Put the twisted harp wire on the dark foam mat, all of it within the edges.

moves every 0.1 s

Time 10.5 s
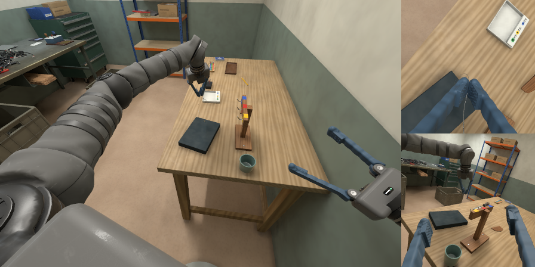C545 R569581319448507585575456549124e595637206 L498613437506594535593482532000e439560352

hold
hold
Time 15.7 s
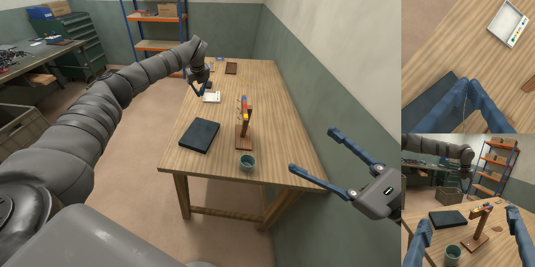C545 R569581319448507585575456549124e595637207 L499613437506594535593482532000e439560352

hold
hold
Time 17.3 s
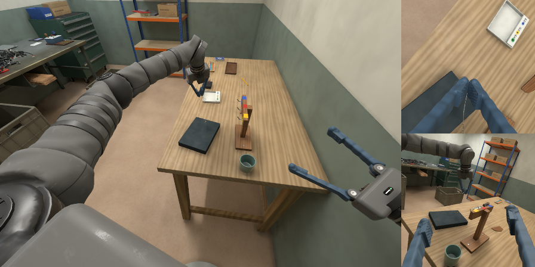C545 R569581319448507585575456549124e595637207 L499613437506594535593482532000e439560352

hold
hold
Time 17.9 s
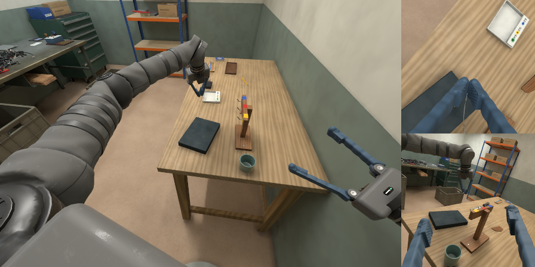C545 R569581319448507585575456549124e595637207 L499613437506594535593482532000e439560352

hold
hold
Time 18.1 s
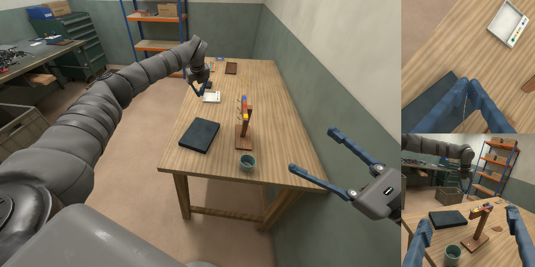C545 R569581319448507585575456549124e595637207 L499613437506594535593482532000e439560352

hold
hold
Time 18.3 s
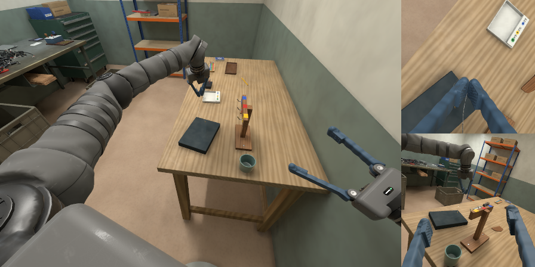C545 R569581319448507585575456549124e595637206 L499613437506594535593482532000e439560352

hold
hold
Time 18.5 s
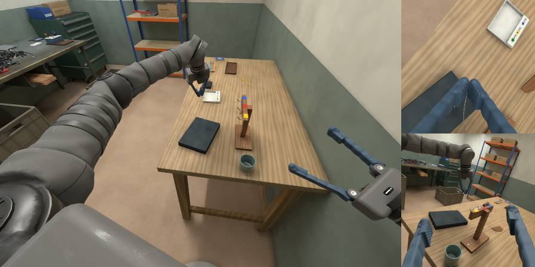C545 R569581319448507585575456549124e595637207 L499613437506594535593482532000e439560352

hold
hold
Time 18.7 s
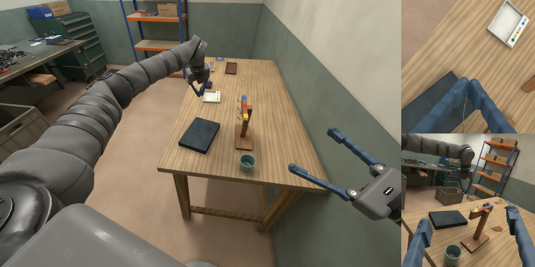C545 R569581319448507585575456549124e595637207 L499613437506594535593482532000e439560352

hold
hold
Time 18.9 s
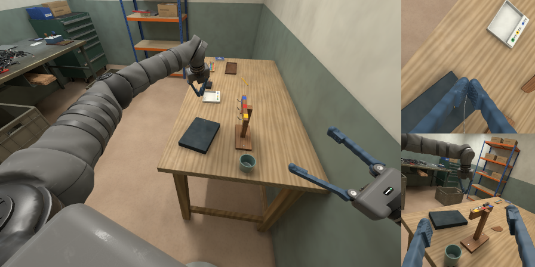C545 R569581319448507585575456549124e595637207 L499613437506594535593482532000e439560352

hold
hold
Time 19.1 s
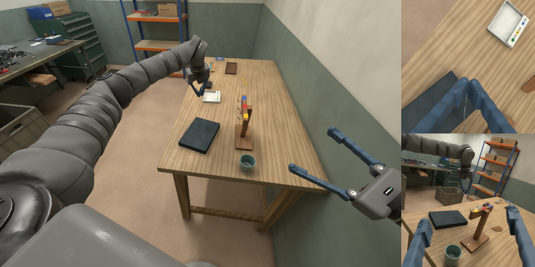C545 R569581319448507585575456549124e595637207 L499613437506594535593482532000e439560352

hold
hold
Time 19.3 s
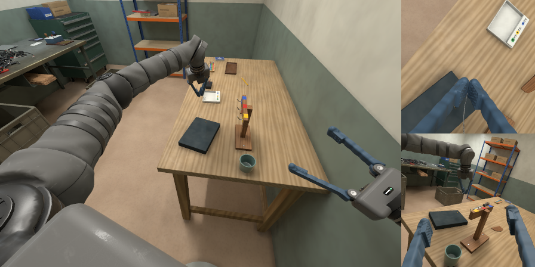C545 R569581319448507585575456549124e595637207 L499613437506594535593482532000e439560352

hold
hold
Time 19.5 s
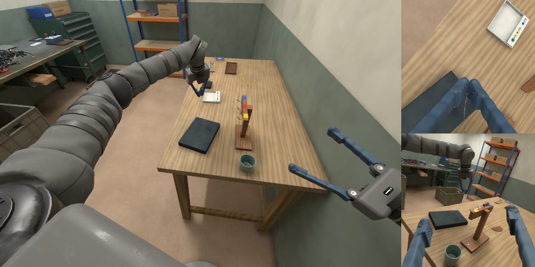C545 R569581319448507585575456549124e595637207 L499613437506594535593482532000e439560352

hold
hold
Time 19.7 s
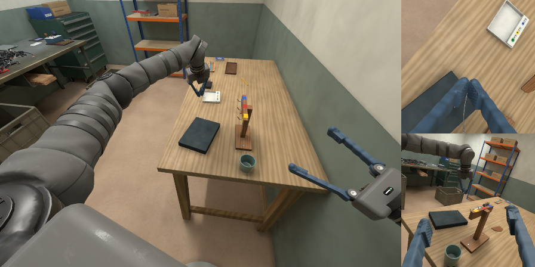C545 R569581319448507585575456549124e595637207 L499613437506594535593482532000e439560352

hold
hold
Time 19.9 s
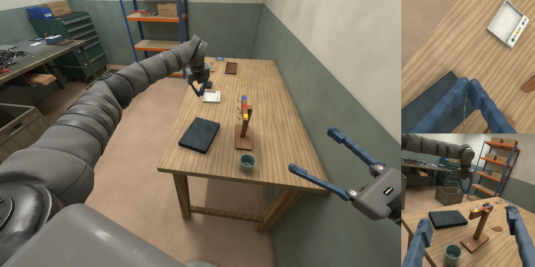C545 R569581319448507585575456549124e595637207 L499613437506594535593482532000e439560352

hold
hold
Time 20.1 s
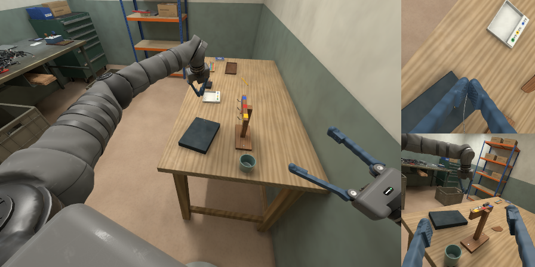C545 R569581319448507585575456549124e595637207 L499613437506594535593482532000e439560352

hold
hold
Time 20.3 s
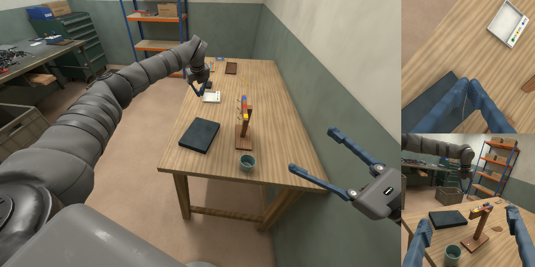C545 R569581319448507585575456549124e595637207 L499613437506594535593482532000e439560352

hold
hold
